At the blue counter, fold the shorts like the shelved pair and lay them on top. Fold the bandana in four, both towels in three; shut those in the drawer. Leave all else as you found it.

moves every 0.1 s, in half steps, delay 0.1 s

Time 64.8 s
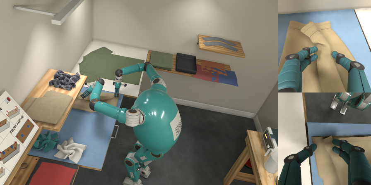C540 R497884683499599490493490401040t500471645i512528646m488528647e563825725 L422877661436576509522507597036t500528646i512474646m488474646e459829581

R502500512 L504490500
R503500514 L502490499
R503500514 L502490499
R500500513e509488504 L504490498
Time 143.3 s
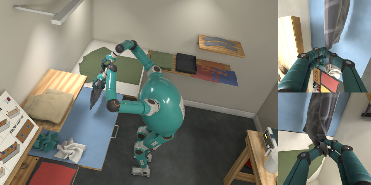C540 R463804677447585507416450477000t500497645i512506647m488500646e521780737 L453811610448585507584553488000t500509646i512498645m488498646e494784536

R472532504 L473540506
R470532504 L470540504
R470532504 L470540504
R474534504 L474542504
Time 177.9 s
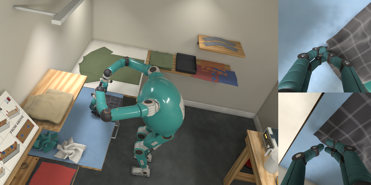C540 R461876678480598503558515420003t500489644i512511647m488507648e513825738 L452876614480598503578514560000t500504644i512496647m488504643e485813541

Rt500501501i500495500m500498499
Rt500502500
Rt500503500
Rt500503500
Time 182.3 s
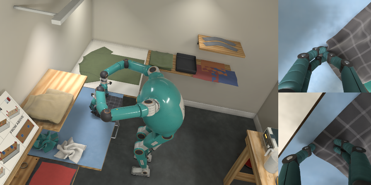C540 R465886679501600499560499420048t500467645i512532647m488532647e513830736 L452876614480598503578514560000t500503644i512496647m488504643e485813541

R500508500
R500510500m500500499
hold
R500508500
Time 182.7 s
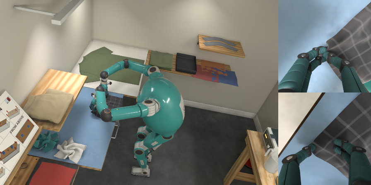C540 R465886679500600499560499420048t500467645i512532647m488532646e513831736 L452876614480598503578515560000t500503644i512496647m488504643e485813541

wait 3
Rt500507501i500492500m500493501
Rt500511501i500488500m500489501
R500508500498500498500t500512500i500488500m500488500
R502508500t500513500i500487500m500487500
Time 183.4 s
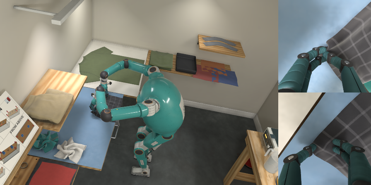C540 R465886679500600500560500420034t500473646i512524647m488525647e513831736 L452876614480598503578514560000t500503644i512496647m488504643e485813541

Rt500504499i500497499m500496499
Rt500513496i500490497m500490497
Rt500521491i500484494m500484494
Rt500522490i500482493m500482493
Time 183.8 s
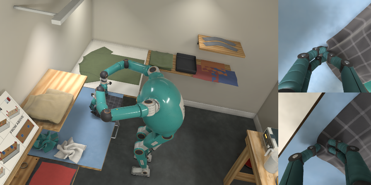C540 R465887679500600499560499420017t500483644i512516646m488517646e513831736 L452876614480598503578514560000t500503644i512496647m488504643e485814541

Rt500515493i500487495
R500504500t500508497i500491497m500492497
R500506500t500506498i500493498m500494498
Rt500504499i500495499m500495499
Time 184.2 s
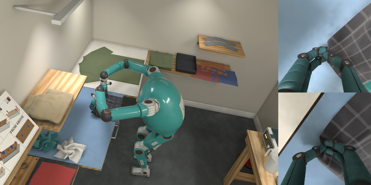C540 R465887679501600499560498420000t500495640i512507643m488508643e513831736 L452876614480598503578515560000t500503644i512496647m488504643e485813541

Rt500502500i500496499m500496499
R500508500t500501501i500497500m500498500
Rt500499501i500499500m500499500
Rt500498502i500500501m500500501
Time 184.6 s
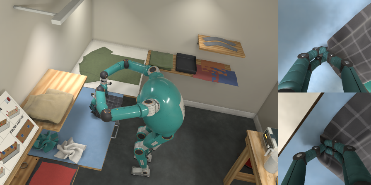C540 R465887679501600498560498420000t500494641i512507644m488508644e513831736 L452876614480598503578515560000t500503644i512496647m488504643e485813541

Rt500497502i500501501m500501501
R500508500t500496502i500502501m500502501
Rt500496502
R500506500i500503502m500503502
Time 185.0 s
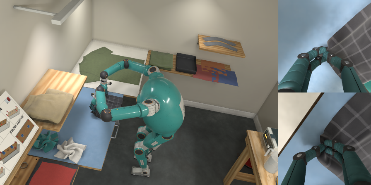C540 R465887679501600498560498420000t500493642i512507644m488508644e513831736 L452876614480598503578515560000t500503644i512496647m488504643e485814541

Rt500495503
hold
hold
hold
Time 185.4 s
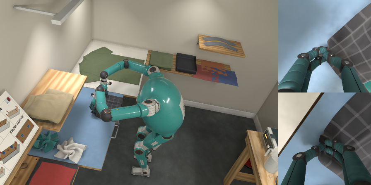C540 R465887679501600498560498420000t500491643i512508645m488509645e513831736 L452876614480598503578515560000t500503644i512496647m488504643e485813541

hold
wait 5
R502506502t500499501i500500501m500500501
Rt500503499i500497499m500497499
Rt500508497i500493498m500493498
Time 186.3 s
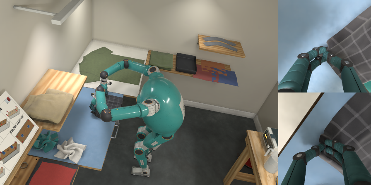C540 R465887679501600498560498420000t500491644i512508646m488509646e513831736 L452876614480598503578514560000t500503644i512496647m488504643e485813541

Rt500509496i500493497m500492497
Ri500494498
hold
hold
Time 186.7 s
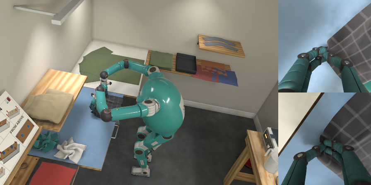C540 R465887679501600498560498420000t500494643i512506645m488507645e513831736 L452876614480598503578515560000t500503644i512496647m488504643e485813541

hold
hold
R500506500
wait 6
R500502500502500502500
R500496498503500504500
R500490498501500506500
R497482496501500508500t500507497m500493498
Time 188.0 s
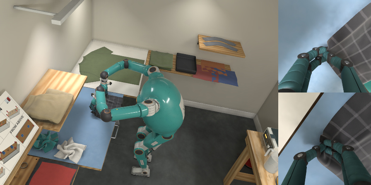C540 R465886679499600500560500420000t500494643i512506645m488507645e513831736 L452876614480598503578514560000t500503644i512496647m488504643e485814541

R497480494503500510500
R495480495503500510500i500494497
R495482495503498510500t500508497i500493497m500493497
R493484493501500510500
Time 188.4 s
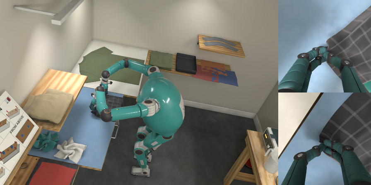C540 R464882678492600501560506420000t500494643i512506645m488506645e513829737 L452876614480598503578515560000t500503644i512496647m488504643e485813541

R491486493501500510500
R491486493501500510500
R491486491501500510500t500508496
R491486491501500510500
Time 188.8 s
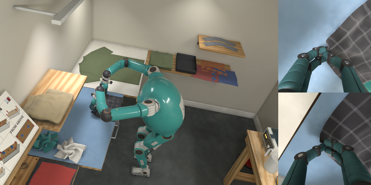C540 R462879676485599503559511420000t500494643i512506645m488507646e512828736 L452876614480598503578515560000t500503644i512496647m488504643e485813541

R493488493501500508500
R495492497501500504500
R496496499500500502500
hold
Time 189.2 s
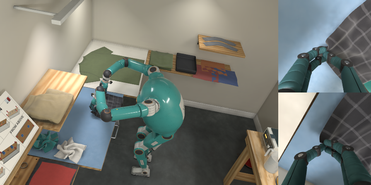C540 R461876675480598504559515420000t500494643i512506645m488507646e511826736 L452876614480598503578515560000t500503644i512496647m488504643e485813541

R500500500
hold
hold
R496498501500500502500 L496498501500500502500
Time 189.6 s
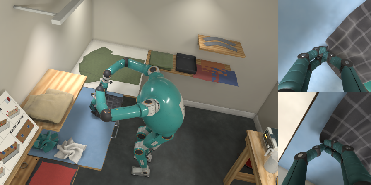C540 R461876675480598504559515420000t500494643i512506645m488507646e511826736 L452876614480598503578514560000t500503644i512496647m488504643e485813541

R492496503501500506500 L492496501501500506500
R487492506500500510500 L484492500501500510500
R481488507500500514500 L480488499502500514500
R479486507502500516500 L478488501502500516500
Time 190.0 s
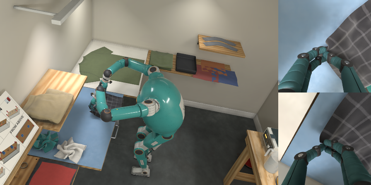C540 R458875676474597504558518420000t500494643i512506645m488507646e512826736 L449875614475597503578518560000t500503644i512496646m488504643e485813541

R479486507502500516500 L476488502502500516500
R477488510502500514500 L476488500502500516500
R477488508500500514500 L476488500502500516500
R477486508500500516500 L476488502502500516500
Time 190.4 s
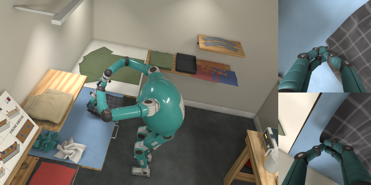C540 R453872678464593505555526421000t500494643i512506645m488507646e513825738 L444872614463593505575526561000t500503644i512496646m488504643e485812540

R477486508502500516500 L476488502502500514500
R477488508502500514500 L476486502502500514500
R477488506502500514500 L476486502504500514500
R477488506502500514500 L476488502504500514500
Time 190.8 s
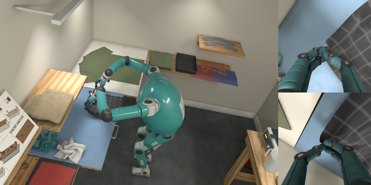C540 R448869679454588506552533421000t500494643i512506645m488507646e513824739 L438869614454588506572533561000t500503644i512496646m488504643e486812539

R478486503502500514500 L478488501502500514500
R481488505502500512500 L480490503502500512500
R484492504501500510500 L484492502501500510500
L492496501
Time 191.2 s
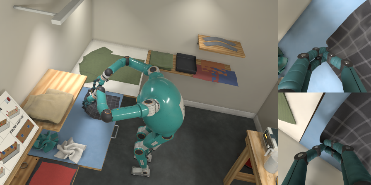C540 R443866680445583507549539422000t500494643i512506645m488507646e513824739 L433866615446584508569539562000t500503644i512496646m488504643e486812539

R498500500 L498498500
hold
hold
hold
R508498499 L508498499
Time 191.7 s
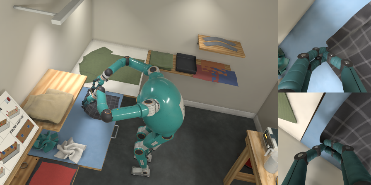C540 R442866680444583508548540422000t500494643i512506645m488507646e514824739 L433866615445583508568540562000t500503644i512496646m488504643e486812539

R518496497 L516496498
R526492498500500498500 L525494494
R532490497 L533492493500500498500
R536490497500500498500 L537492492
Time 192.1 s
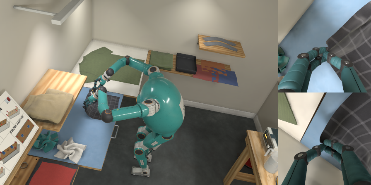C540 R447865680445583508548539422000t500494643i512506645m488506646e514824740 L437865614445583508568539562000t500503644i512496646m488504643e486811538

R538490496499502496500 L537492492500500498500
R538490496 L537492492499500496500e506484489
R536490497 L535492493
R536492499502500498500 L536494495
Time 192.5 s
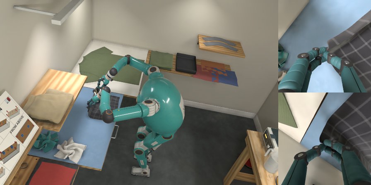C540 R455863679446584508548538421000t500494643i512506645m488506646e516822742 L445863612446584508569538562000t500503644i512496646m488504643e488809535

R536494497e505488507 L538496494500500498500
R538500494499500496500 L537500492
R538504494 L537504492499500496500
R536508497 L536510495
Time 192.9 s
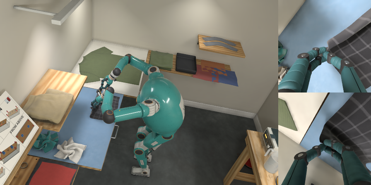C540 R463862678448585508549537421000t500494643i512506645m488506646e517821744 L453862611447585508569538562000t500503644i512496646m488504643e489808533

R536512497500500498500 L536512495
R536514495499500496500 L536514495500500498500
R536514495 L536514495
R536514495 L533514493499500496500
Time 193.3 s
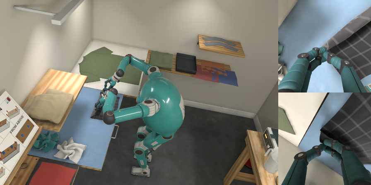C540 R471864677449586508550536421000t500494643i512506645m488506646e518822745 L461865610449585508570536561000t500503644i512496646m488504643e490809531

R534514495500500498500 L534514495
R534514495499500496500 L534516495
R534518495 L534518495498500498500
R532520495 L532520495
